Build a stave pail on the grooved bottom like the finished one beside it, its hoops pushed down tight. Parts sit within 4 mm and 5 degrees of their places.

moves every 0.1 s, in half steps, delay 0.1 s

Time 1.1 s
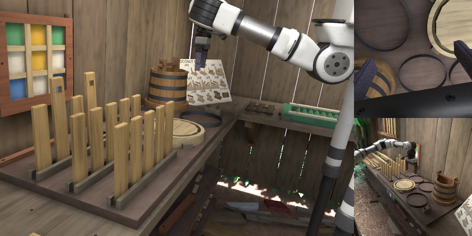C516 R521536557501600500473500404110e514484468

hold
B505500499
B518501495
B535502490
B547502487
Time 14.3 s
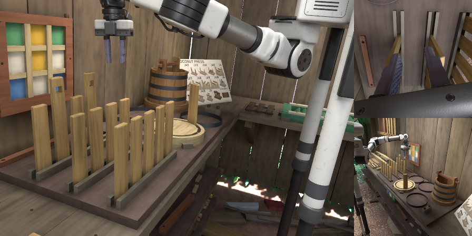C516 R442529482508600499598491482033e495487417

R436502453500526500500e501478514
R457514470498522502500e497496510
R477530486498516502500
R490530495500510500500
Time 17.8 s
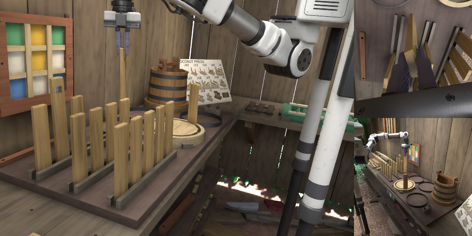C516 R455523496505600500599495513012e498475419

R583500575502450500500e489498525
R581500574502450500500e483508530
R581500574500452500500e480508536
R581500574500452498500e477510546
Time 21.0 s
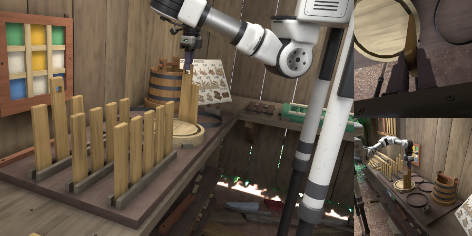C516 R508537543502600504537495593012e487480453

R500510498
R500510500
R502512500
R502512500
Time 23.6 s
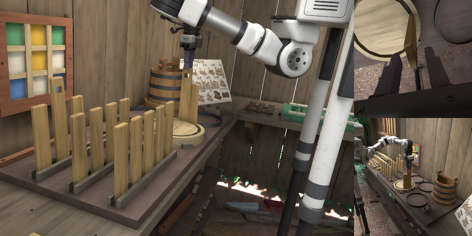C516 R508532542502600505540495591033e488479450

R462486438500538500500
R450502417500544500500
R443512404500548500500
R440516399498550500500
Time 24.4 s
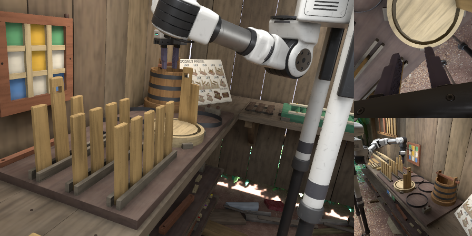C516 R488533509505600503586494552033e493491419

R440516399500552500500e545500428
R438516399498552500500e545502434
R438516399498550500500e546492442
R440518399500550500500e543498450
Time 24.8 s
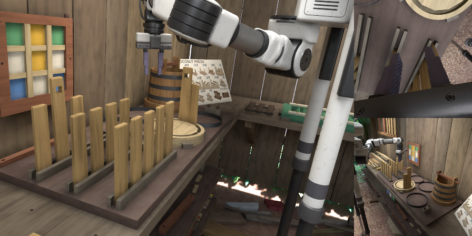C516 R474537485506600501599494513033e504492400

R442516402500550500500
R449520412500548500500
R459528432500542500500
R472534457498534500500
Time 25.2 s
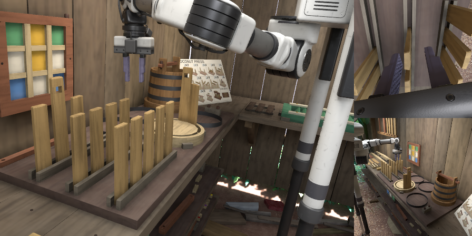C516 R463541467506600500598495482033e510494393

R486538479498526502500
R495532491500516502500
R498516498
hold
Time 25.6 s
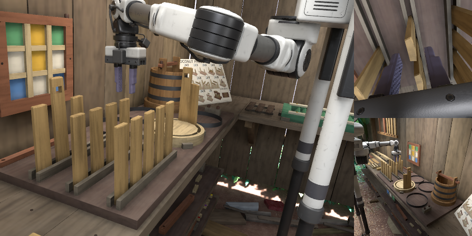C516 R459548461505600499593495463033e511500391

hold
hold
R500522500
R500542500
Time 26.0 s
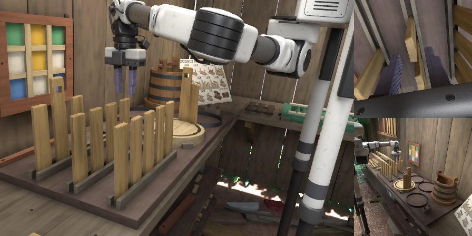C516 R459550461505600499593495463033e511500391

R500546500
R498536500
R498520500
hold
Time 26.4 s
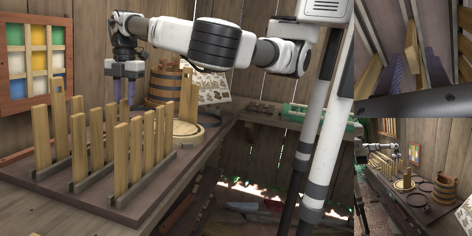C516 R459557461505600499593495463033e511504391

hold
R502500500500498500467
hold
hold
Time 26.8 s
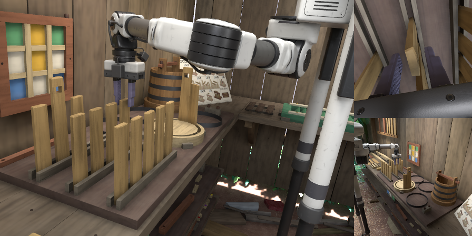C516 R459557461505600499593495464033e511504391

hold
hold
hold
hold
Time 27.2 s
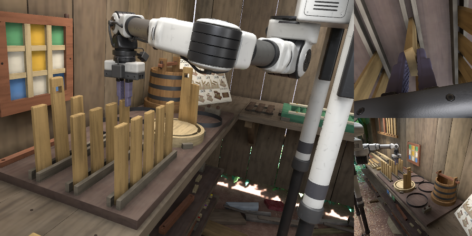C516 R459557461505600499593495464012e511504391

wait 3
R500476500
R500450502
R505426507
R515418516500496500500e503444506
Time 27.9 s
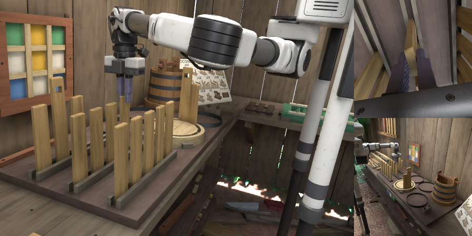C516 R459551461505600499593495464012e511499391

R531428533500492500500e505430511
R547450551500486500500e500438516
R560474566500482500500
R569492575500480500500
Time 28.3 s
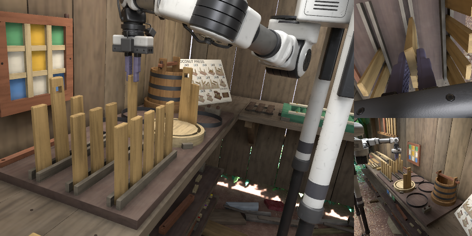C516 R467538469505600499596495471012e511487394

R575500578500478500500
R576500580500476500500
R576498580500476500500e468492541
R574500580500478500500
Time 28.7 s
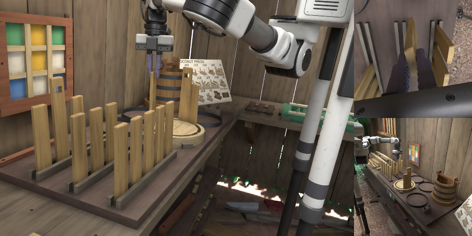C516 R480537484505600499599495485012e507484399

R574500580502478498500
R574500580502478500500
R577498578500476500500e465482567
R577500578500476500500e462492575
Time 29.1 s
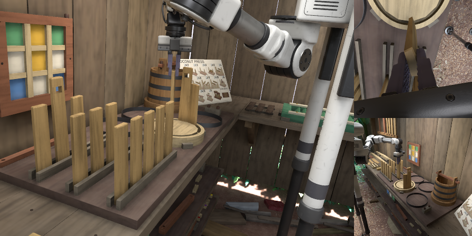C516 R498537502504600500600496503012e499479415

R574500580502478500500e457508584
R573500578502478500500e463504591
R565500571500480500500
R556502560500482500500e478498576
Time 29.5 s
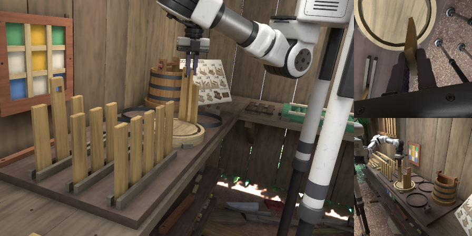C516 R514537519504600501598496519012e491478433

R544510547502486500500e478522562
R533522533502490498500e481526546
R518532518
R507534507500498500500
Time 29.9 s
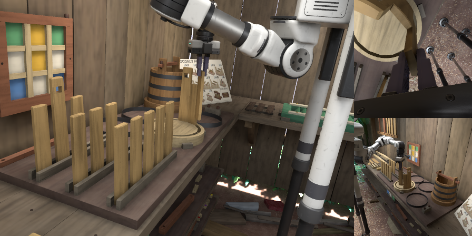C516 R522539527505600501596495528012e488481442

R502524500
hold
hold
hold
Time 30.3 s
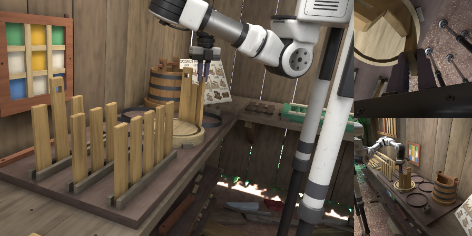C516 R523544528505600501596495529012e487483444

R498502500
R498506500
R498510502
R498510502
R498510502
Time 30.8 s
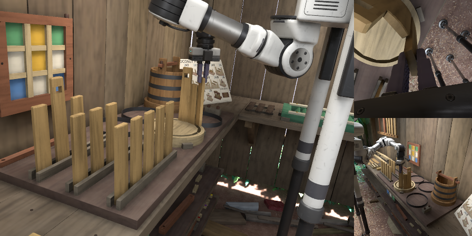C516 R522546528505600501596495529012e487483444

R500510502
R500512500
R500512500
R500510500
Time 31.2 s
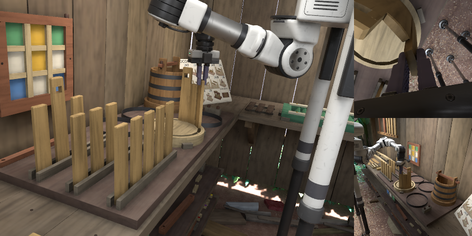C516 R522548529505600501596495529012e487485444

R500510502
R500512502
R500512500
R500510500
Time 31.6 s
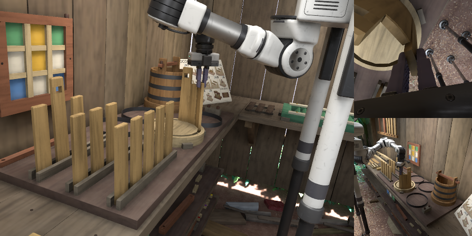C516 R522550529505600501596495529012e486485445

R500510500
R500512500
R500512500
R500508500
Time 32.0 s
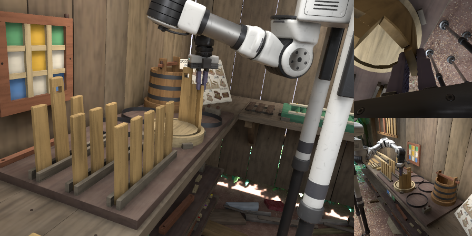C516 R522553529504600501596495529012e486487445

hold
R500500500
hold
hold
R500500500500500500521
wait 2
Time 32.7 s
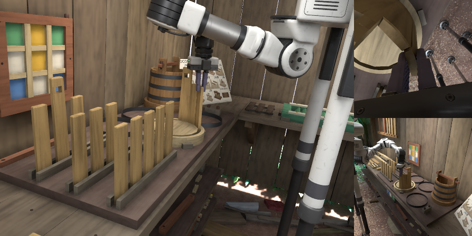C516 R522554529505600501596495529012e486487445

hold
hold
hold
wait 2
R500488500
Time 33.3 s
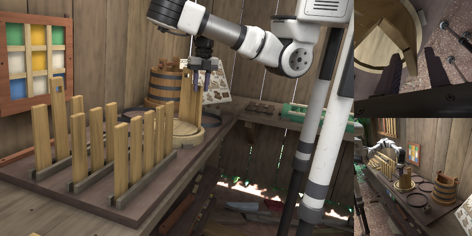C516 R522554529505600501596495529033e486487445

R500466498
R493452491500502500500
R484452480500508500500
R470464463500512500500
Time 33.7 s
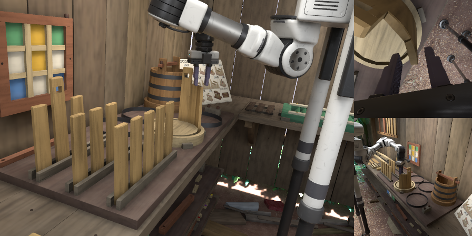C516 R521546527504600502596495526033e487484442

R450480441500514500500
R435492423500516498500
R428498412500518498500
R425498408498520500500e534534401
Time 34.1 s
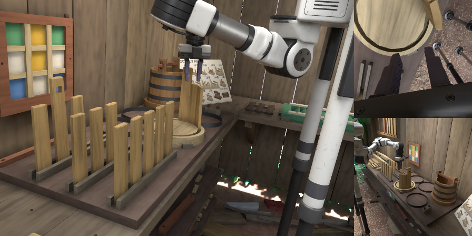C516 R508543512505600502599494515033e492488422

R423498408498520502500e540532405
R423498408498520500500e543530414
R423498408498520500500e544528422
R425498408500520500500e545526432
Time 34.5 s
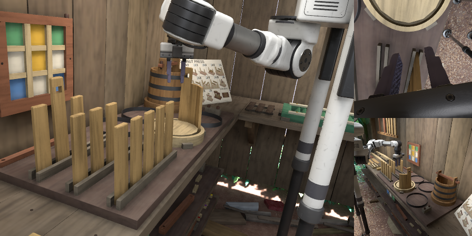C516 R492542493505600500600495500033e501495404

R425498408500520500500e548506441
R423498408498518500500e549484449
R423498408498518500500e542488460
R423496408500520500500e536502465
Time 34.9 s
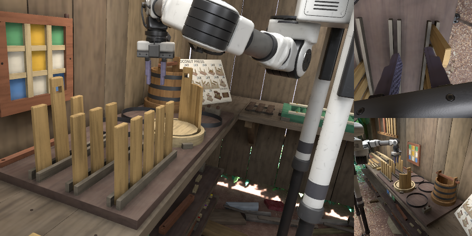C516 R476542473506600500599494487033e511494393

R425498408500520500500e535486471
R425498410498520502500e530476479
R426496412498520502500
R435504423500518500500
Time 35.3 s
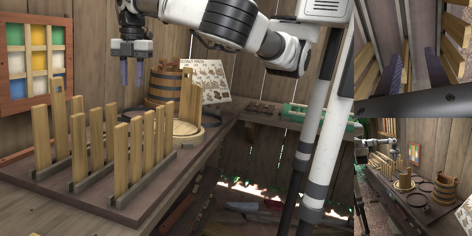C516 R460541454505600499596494473033e516493388

R450516441500514500500
R468528463500512502500
R484536482498510502500
R495530493
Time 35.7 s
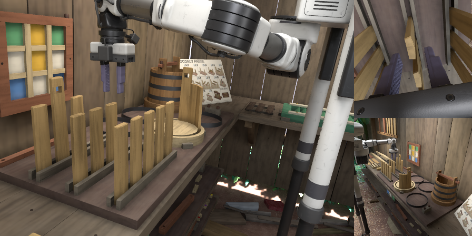C516 R453547445505600498593495464033e517496387

R498516500500504500500
hold
R500500500500500500500
hold
R500510500
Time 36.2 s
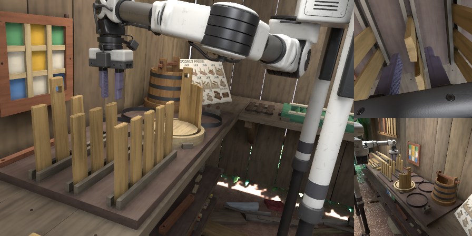C516 R453549445505600498593494463033e517497387

R500530502
R500542502502498500500
R500540500
R500528500
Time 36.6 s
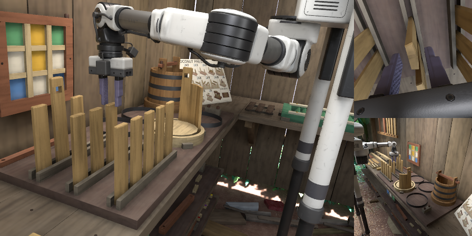C516 R453556445505600499593495464033e517501386

R500512500
hold
hold
R500500500500500500467
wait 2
